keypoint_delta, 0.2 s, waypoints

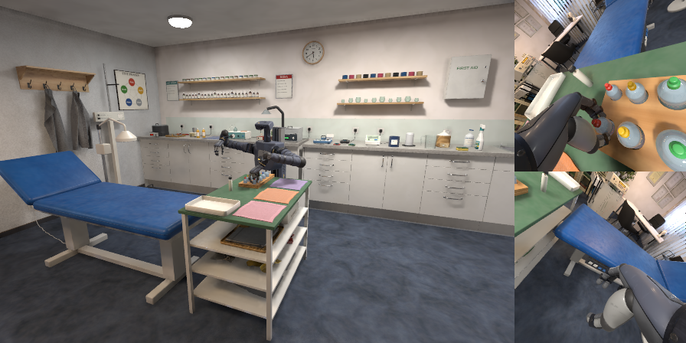R -374 452 2584, 0 100 0, -55 0 -83, 57, tips 15 11 124, 24 83 125, 6 83 125, -10 40 66, -21 39 60. L -28 574 2013, 0 100 0, 94 0 33, 25, tips 15 -27 125, 23 -68 125, 6 -66 125, -10 -43 56, -22 -41 51. Base. Camera 625, 0 24 97, 100 1 0

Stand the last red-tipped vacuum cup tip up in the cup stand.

R500500500 L500501500491500497509500503t500496499i500502500m500503499r500500499l500500500
